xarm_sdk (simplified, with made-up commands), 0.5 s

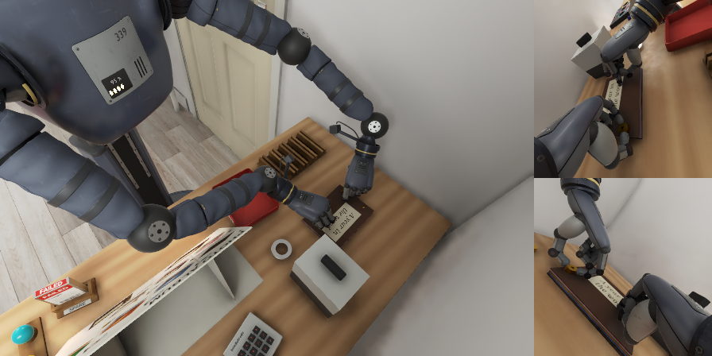R 572 123 21, 52 5 -85, 85 6 52, 0, tips 21 44 80, 17 51 125, 6 44 75, -10 40 66, -22 39 60. L 588 248 14, 1 0 -100, -21 98 0, 7, tips 18 -31 106, 18 -63 108, 6 -45 63, -10 -43 56, -22 -42 51. Base. Camera 575 -278 743, -25 51 -82, 87 49 3
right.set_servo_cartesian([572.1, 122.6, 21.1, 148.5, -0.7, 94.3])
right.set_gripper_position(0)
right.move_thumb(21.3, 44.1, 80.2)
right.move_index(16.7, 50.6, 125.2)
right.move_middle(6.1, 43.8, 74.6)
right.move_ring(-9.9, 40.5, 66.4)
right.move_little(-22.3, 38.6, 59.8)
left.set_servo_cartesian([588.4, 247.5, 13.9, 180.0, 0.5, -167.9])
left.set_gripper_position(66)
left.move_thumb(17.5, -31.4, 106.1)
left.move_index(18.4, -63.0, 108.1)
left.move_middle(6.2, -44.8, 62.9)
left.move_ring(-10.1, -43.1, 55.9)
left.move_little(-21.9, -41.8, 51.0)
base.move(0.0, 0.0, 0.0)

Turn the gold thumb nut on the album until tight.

right.set_servo_cartesian([572.5, 117.6, 3.5, 150.0, -0.1, 94.0])
right.move_thumb(21.2, 44.6, 80.1)
right.move_index(16.7, 47.5, 123.2)
right.move_middle(6.4, 43.8, 74.3)
right.move_ring(-9.9, 40.1, 66.4)
right.move_little(-22.3, 38.6, 59.7)
left.set_servo_cartesian([588.6, 245.7, 11.8, 180.2, -0.1, -187.9])
left.set_gripper_position(0)
left.move_thumb(19.5, -47.8, 97.7)
left.move_index(21.4, -43.9, 96.1)
left.move_middle(6.2, -44.3, 63.2)
left.move_ring(-10.6, -42.9, 55.6)
left.move_little(-21.3, -41.1, 51.2)
